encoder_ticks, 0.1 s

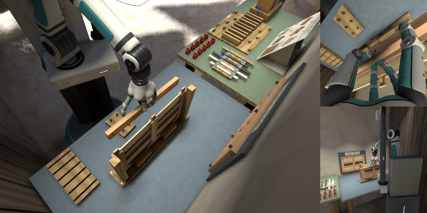R joints -30 6 119 -1 51 10, 451 225 270, 7 3 -100, 93 36 7, 16, tips 0 -17 147, 89 -29 145, 9 13 146, -8 13 146, -89 -29 145. Torso joints 649. Base. Camera 845 70 934, -46 27 -85, 44 89 5
1705,2120,3400,2039,2624,2158,16,0,-17,147,89,-29,145,9,13,146,-8,13,146,-89,-29,145,649,0,0,2048

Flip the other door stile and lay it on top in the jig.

1727,2108,3328,2043,2710,2133,1,0,11,127,89,-29,145,3,-9,133,-3,-8,134,-90,-29,145,649,0,0,2048
